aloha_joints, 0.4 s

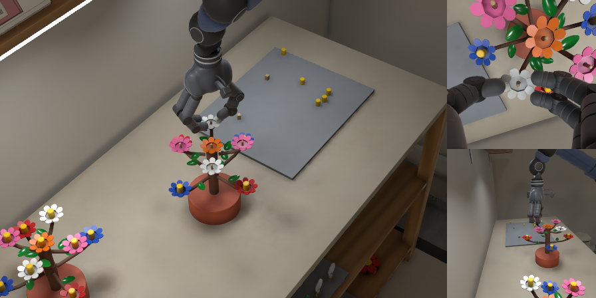R joints 121 15 -118 90 -69 29 115, 823 4 215, 2 3 -100, 65 76 3, 32, tips 0 -33 160, 15 21 161, -15 23 161. Torso joints 551. Base. Camera 306 1153 1390, 27 -65 -71, -93 -36 -3
[2.114, 0.256, -2.059, 1.572, -1.197, 0.509, 2.005, 0.21, 0.000, -0.033, 0.160, 0.015, 0.021, 0.161, -0.015, 0.023, 0.161, 0.551, 0.000, 0.000, 0.000]

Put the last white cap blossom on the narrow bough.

[2.113, 0.264, -2.056, 1.583, -1.196, 0.503, 2.009, 0.36, 0.000, -0.040, 0.165, 0.015, 0.039, 0.167, -0.015, 0.041, 0.168, 0.551, 0.000, 0.000, 0.000]
